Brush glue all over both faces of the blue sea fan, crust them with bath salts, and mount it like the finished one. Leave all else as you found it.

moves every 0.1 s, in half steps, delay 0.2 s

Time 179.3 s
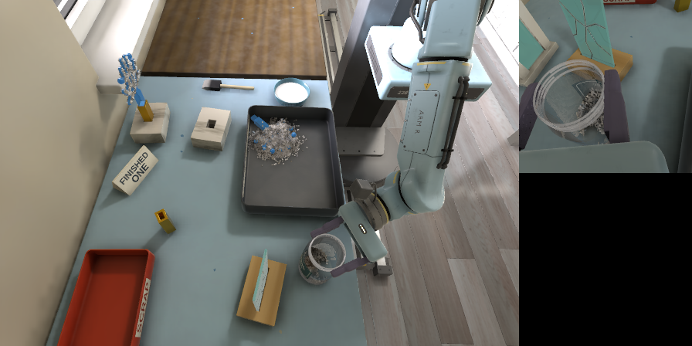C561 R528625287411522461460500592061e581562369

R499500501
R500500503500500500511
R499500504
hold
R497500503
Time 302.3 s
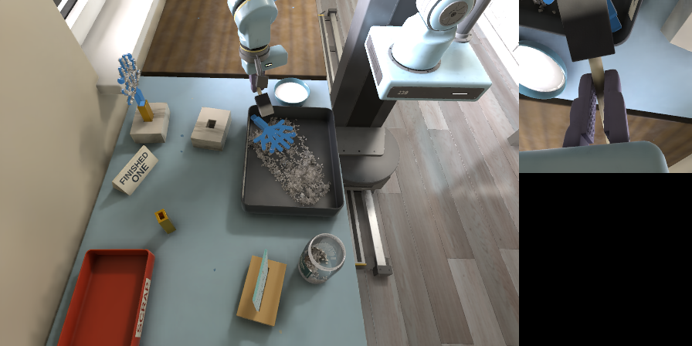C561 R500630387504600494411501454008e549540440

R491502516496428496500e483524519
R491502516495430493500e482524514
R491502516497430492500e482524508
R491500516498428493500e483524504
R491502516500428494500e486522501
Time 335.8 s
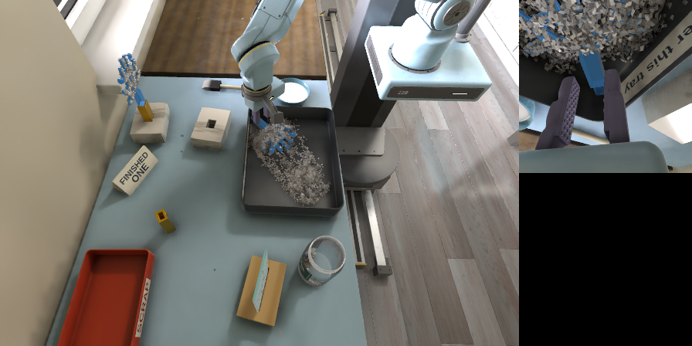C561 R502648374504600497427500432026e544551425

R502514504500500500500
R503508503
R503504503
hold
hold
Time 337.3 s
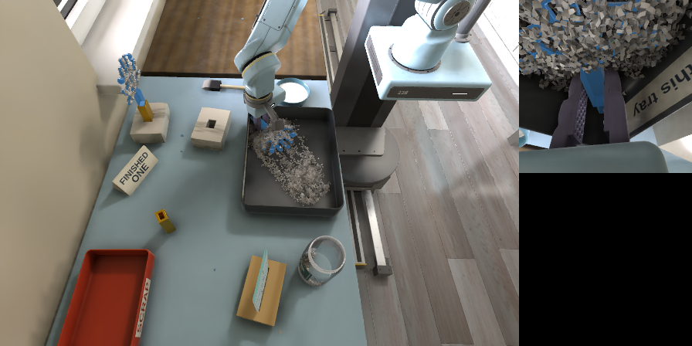C561 R503652374503600496426500433017e544552425

hold
hold
hold
hold
hold
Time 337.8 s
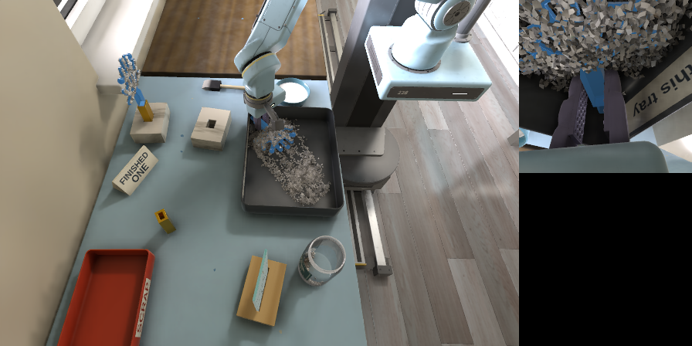C561 R503652374503600496426500433017e544552425

hold
hold
hold
hold
hold
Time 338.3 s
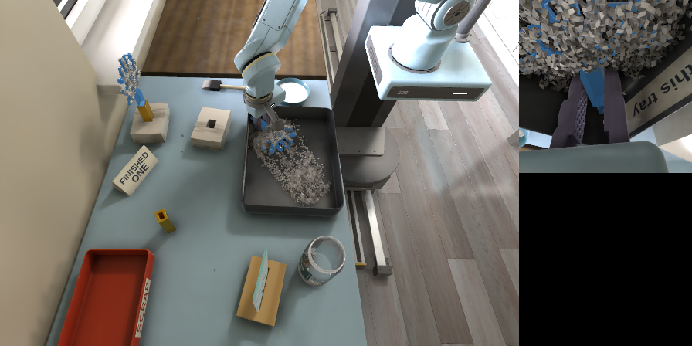C561 R503652374503600496426500433017e544552425

hold
hold
hold
hold
hold
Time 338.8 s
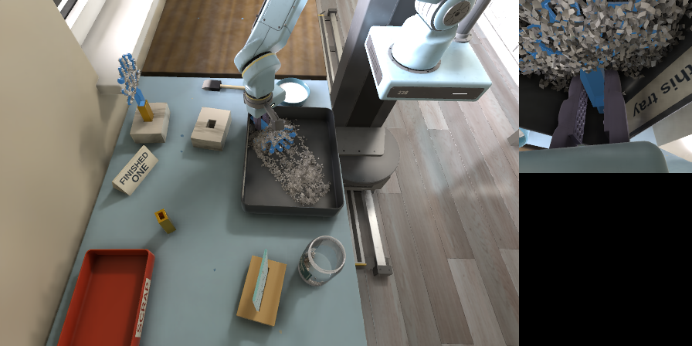C561 R503652374503600496426500433017e544552425

hold
hold
hold
hold
hold
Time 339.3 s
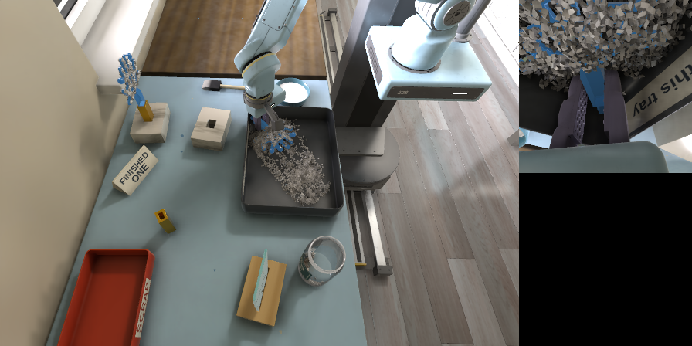C561 R503652374503600496426500433017e544552425

hold
hold
hold
hold
hold
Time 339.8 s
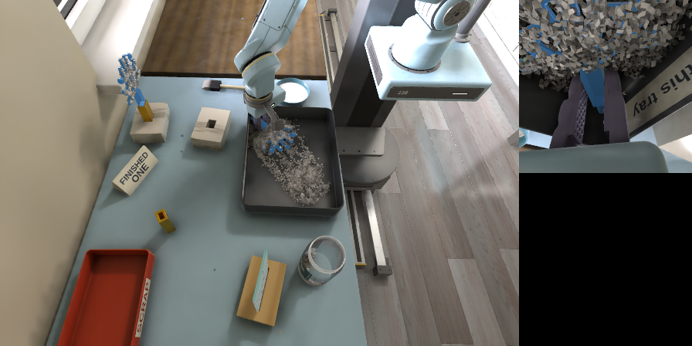C561 R503652374503600496426500433017e544552425

hold
hold
hold
hold
hold
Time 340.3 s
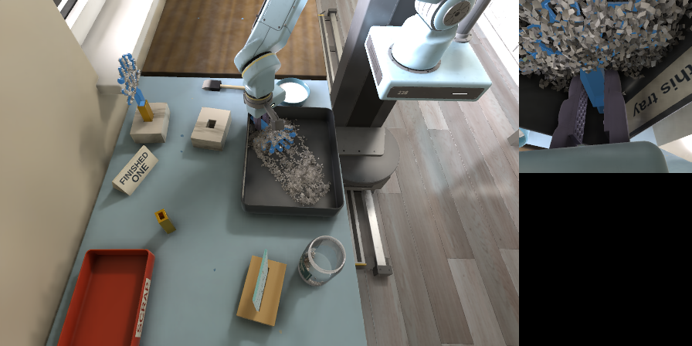C561 R503652374503600496426500433017e544552425

hold
hold
hold
hold
hold
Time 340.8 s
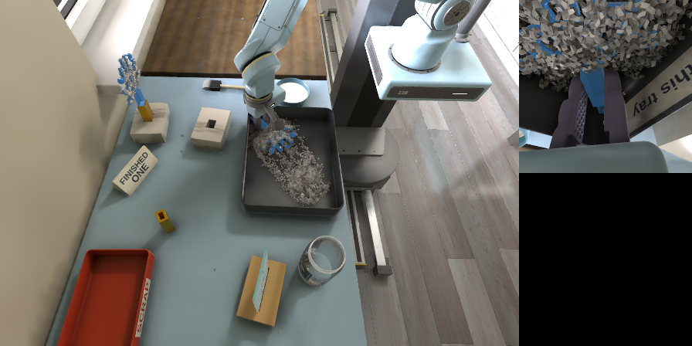C561 R503652374503600496426500433017e544552425

hold
hold
hold
hold
hold
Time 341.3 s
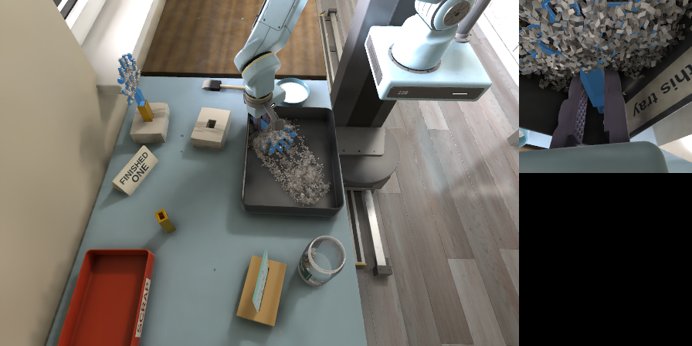C561 R503652374503600496426500433017e544552425

hold
hold
hold
hold
hold
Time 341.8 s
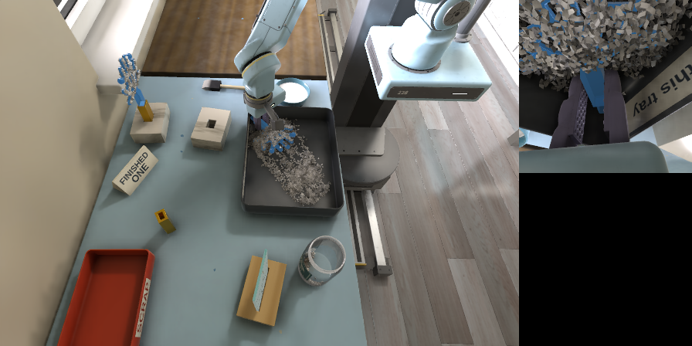C561 R503652374503600496426500433017e544552425

hold
hold
hold
hold
hold
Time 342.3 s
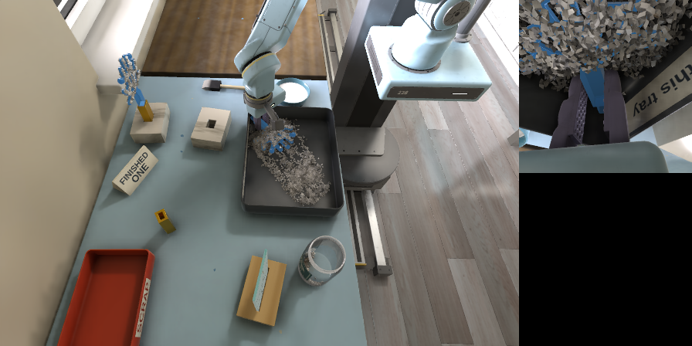C561 R503652374503600496426500433017e544552425

hold
hold
hold
hold
hold
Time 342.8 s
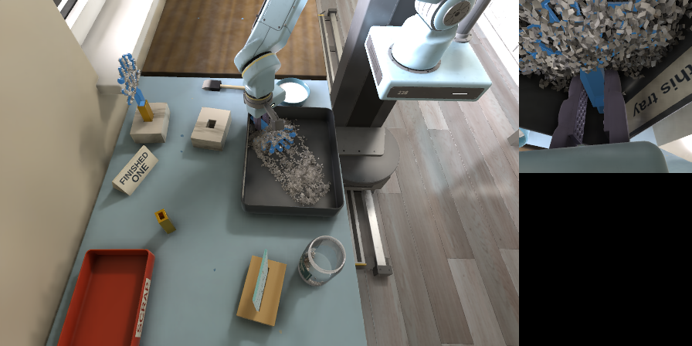C561 R503652374503600496426500433017e544552425

hold
hold
hold
hold
hold
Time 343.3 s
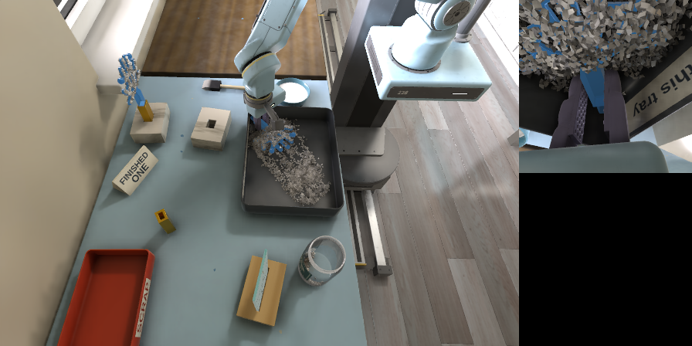C561 R503652374503600496426500433017e544552425

hold
hold
hold
hold
hold
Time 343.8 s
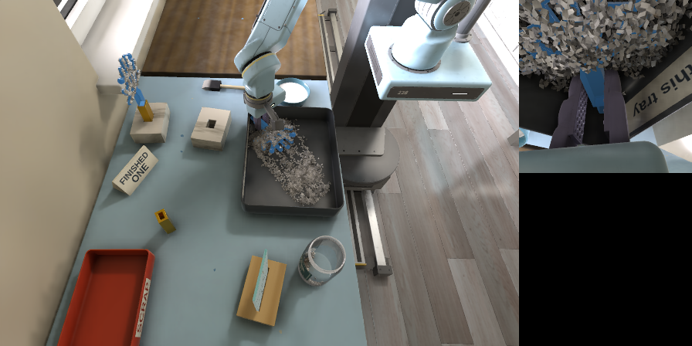C561 R503652374503600496426500433017e544552425

hold
hold
hold
hold
hold
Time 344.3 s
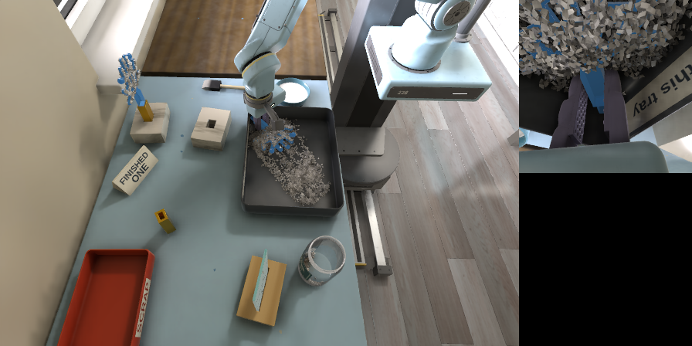C561 R503652374503600496426500433017e544552425

hold
hold
hold
hold
hold
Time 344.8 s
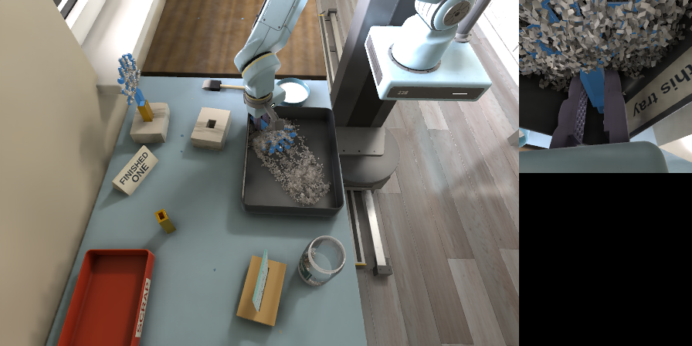C561 R503652374503600496426500433017e544552425

hold
hold
hold
hold
hold
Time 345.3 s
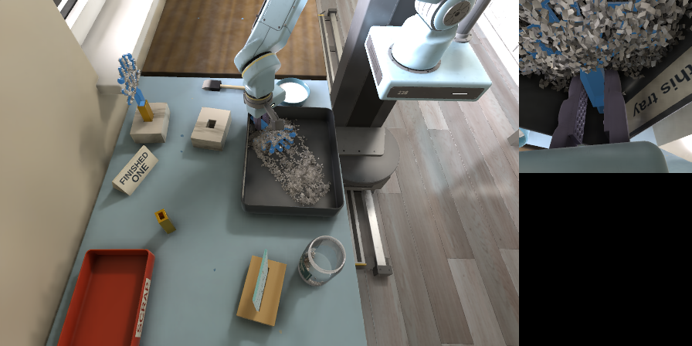C561 R503652374503600496426500433017e544552425

hold
hold
hold
hold
hold
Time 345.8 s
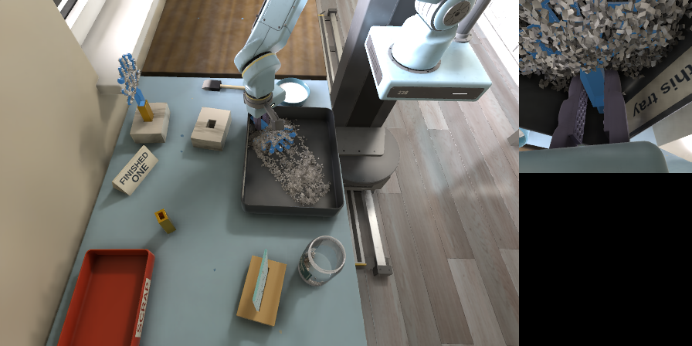C561 R503652374503600496426500433017e544552425

hold
hold
hold
hold
hold
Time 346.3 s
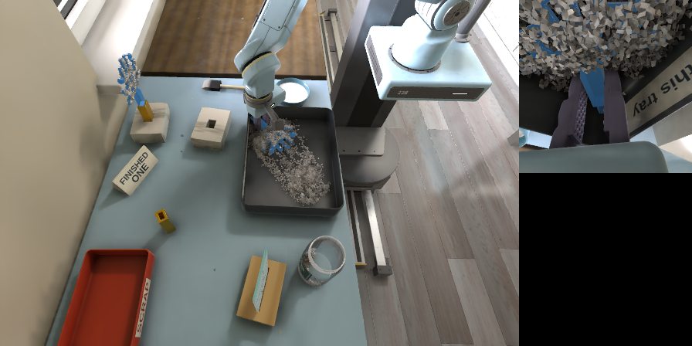C561 R503652374503600496426500433017e544552425

hold
hold
hold
hold
hold
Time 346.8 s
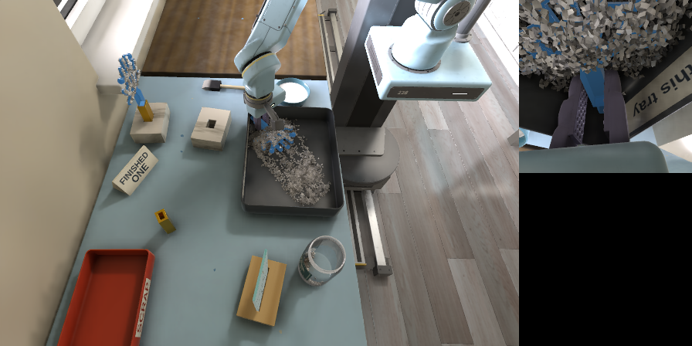C561 R503652374503600496426500433017e544552425

hold
hold
hold
hold
hold
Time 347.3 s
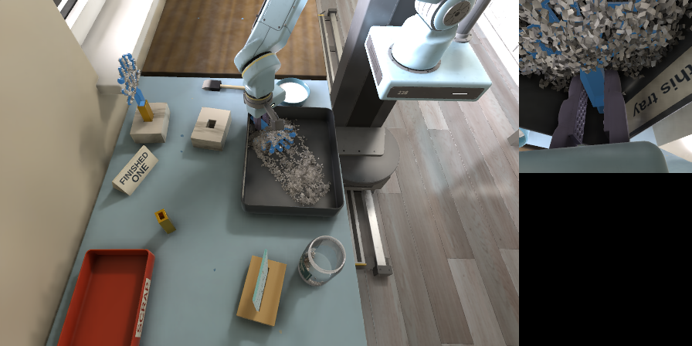C561 R503652374503600496426500433017e544552425

hold
hold
hold
hold
hold
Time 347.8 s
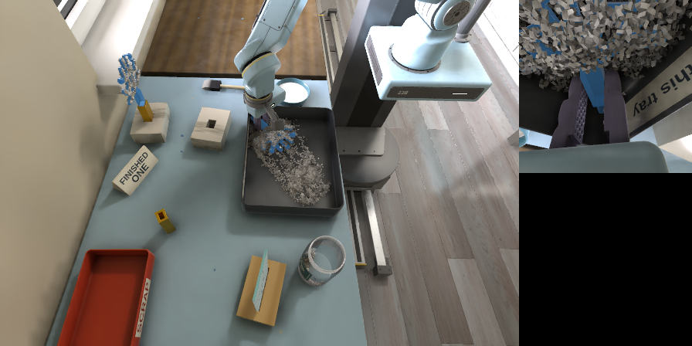C561 R503652374503600496426500433017e544552425

hold
hold
hold
hold
hold
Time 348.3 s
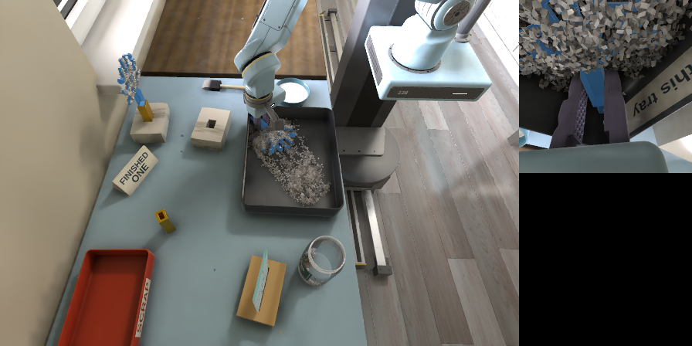C561 R503652374503600496426500433017e544552425

hold
hold
R501498499
R501496496
R504492493
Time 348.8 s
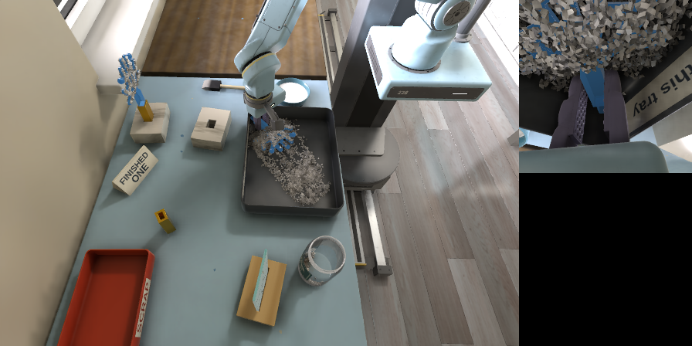C561 R503652374503600496426500433017e544552425

R510488482500502500500
R518488471500504500500
R526492456500508500500e508498475
R532496446500510500500
R536498441500512500500
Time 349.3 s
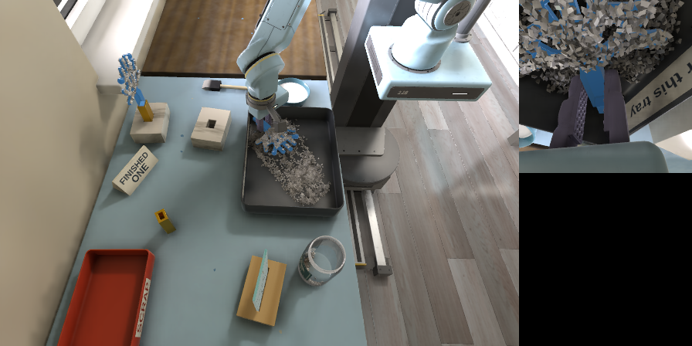C561 R505650370503600496425500434017e545551423

R536500441500512500500
R535500443499512499500
R535500443499512499500
R535500446500510500500
R530502452500508500500e512508468
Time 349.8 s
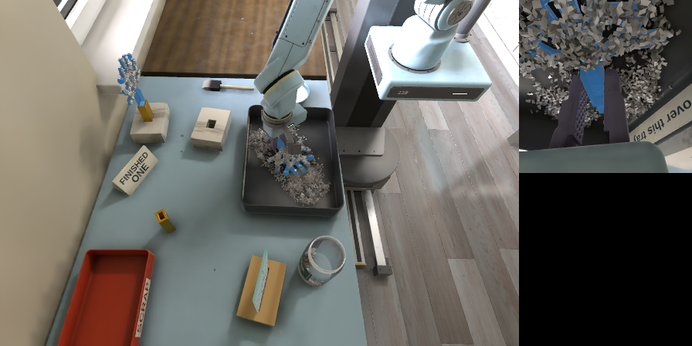C561 R516649354503600496418500443017e551551410

R521506465500506500500e506510478
R514510478
R508510488
R504508493500500500510
R501504499500500500507
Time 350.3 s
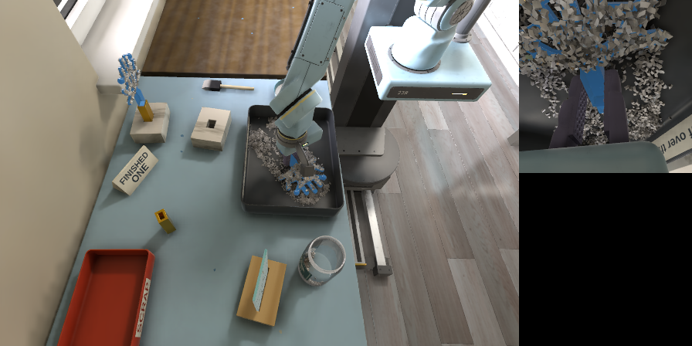C561 R522651344503600496415500448017e553553403

hold
R500500500
R500500500499500499500
R499500499493500496500
R494500500484500491500
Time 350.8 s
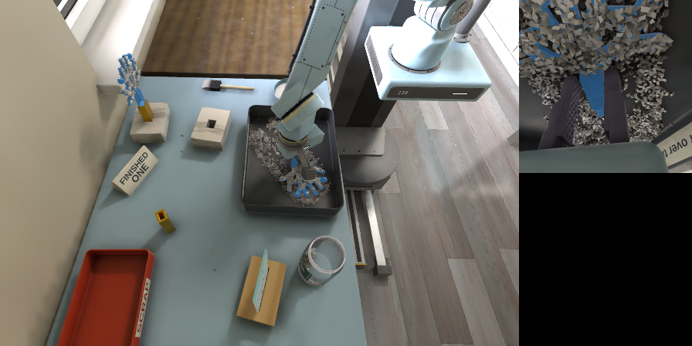C561 R522652343503600496415500448024e553553403

R495500503472500483500
R496500504462500477500
R495500506456500474500
R495498506453500472500
R496496507453500472500e440574610
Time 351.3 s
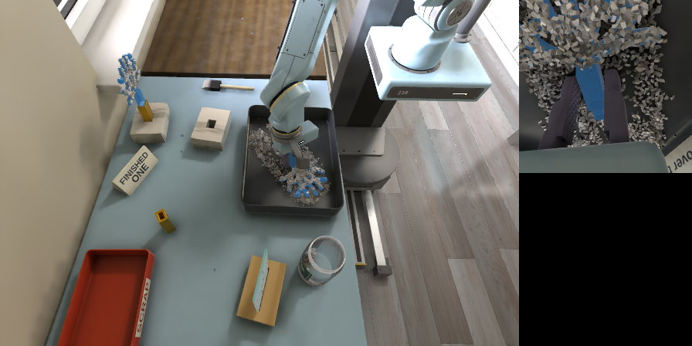C561 R521652344517595473415500448024e542559420

R496496507453502474500e447586608
R496496507457502476500
R498496506465500479500
R499498504478500489500
R503502503
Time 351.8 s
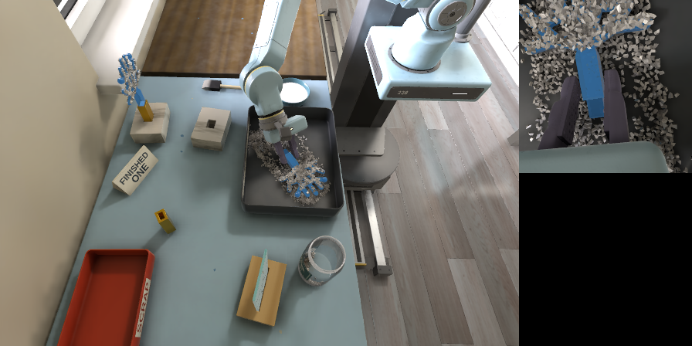C561 R520651346537570439414500449024e529579445

R504502501
hold
hold
hold
hold
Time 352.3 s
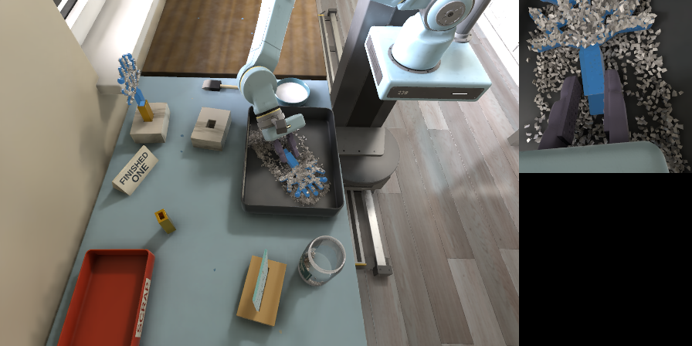C561 R520651346539564434414500449024e528582447

hold
hold
hold
hold
hold
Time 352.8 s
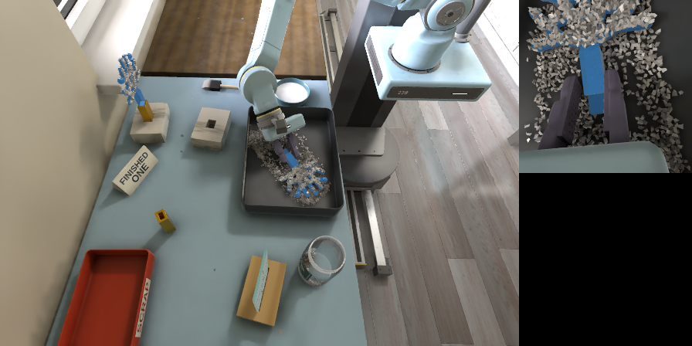C561 R520651346539565434414500449024e529582447

hold
hold
hold
hold
hold
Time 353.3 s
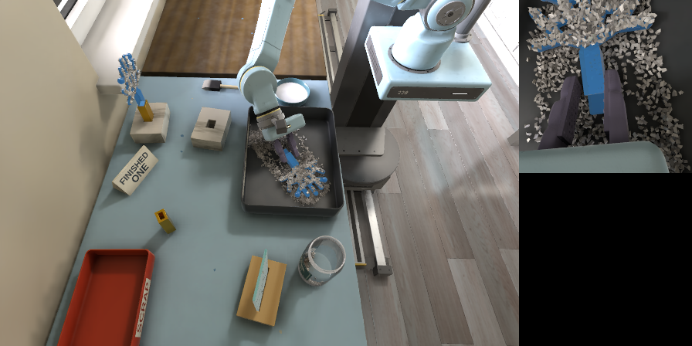C561 R520651346539565434414500449024e529582447

R500500500500500500492
hold
hold
hold
hold
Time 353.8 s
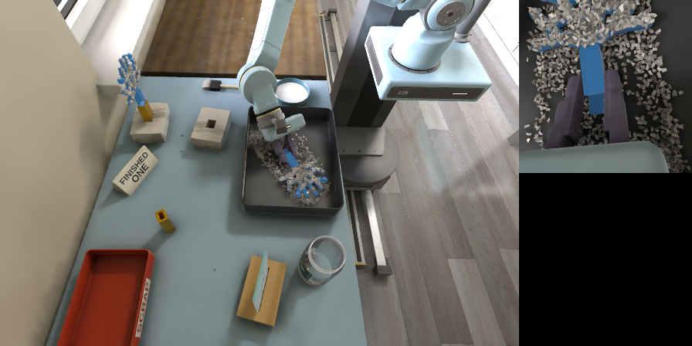C561 R520651346539565434414500449017e529582447

R499496501
R499488501501500501500
R495476509509498505500
R488464519519496512500
R482454529531496519500
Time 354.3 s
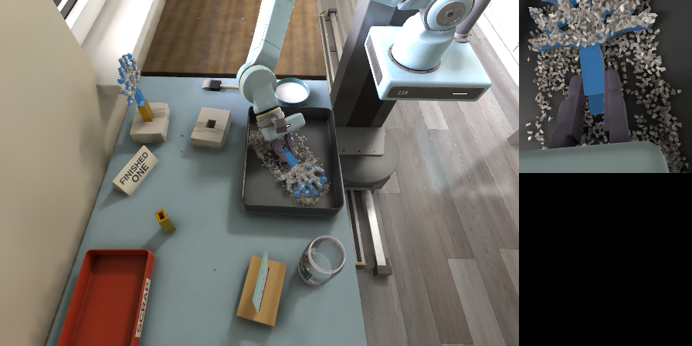C561 R520649347539566435414500448018e530578447

R478448540541496523500
R478450540543494524500e548404455
R478458537538496523500
R481466531532496521500
R486472525528496520500
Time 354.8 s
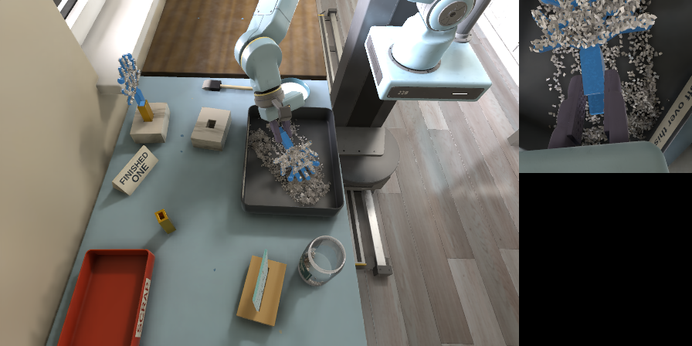C561 R515637355526589461417500445018e541553436

R488476519525496517500
R490476515525498517500
R494476510525498517500
R498476506525496517500
R499478501525496517500
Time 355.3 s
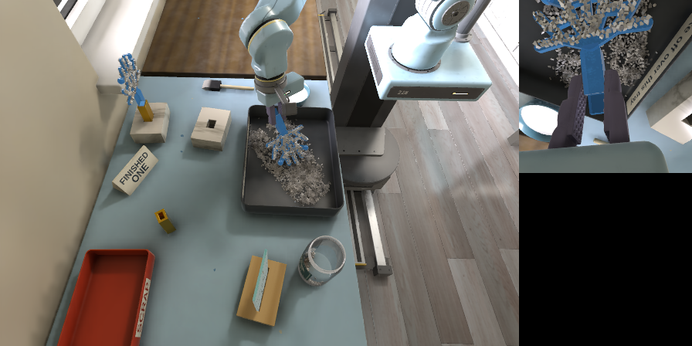C561 R511630361510599486418500442017e550543426

R500482497527498518500
R502482494527498518500e529490456
R504482493525496517500
R502484494525496520500
R505484491528496522500
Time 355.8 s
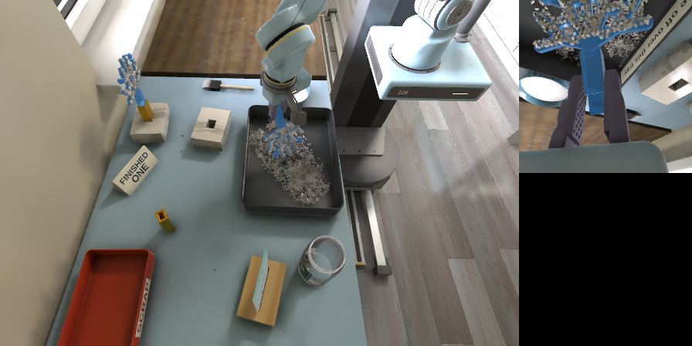C561 R512624361493599510420500440017e558539415

R508486485536496526500
R507488480542496532500
R509492465543494536500
R511494451545494537500
R515498441543494536500
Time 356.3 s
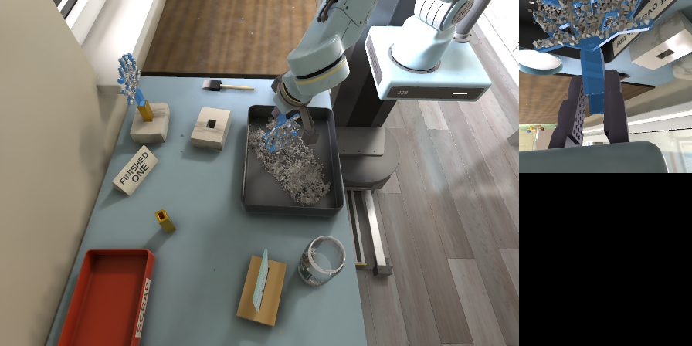C561 R513621358471589536422500437017e567539401

R515502435542494534500e547570400
R512502444536494529500e538566418
R510502458524496521500
R506500478513498512500
hold
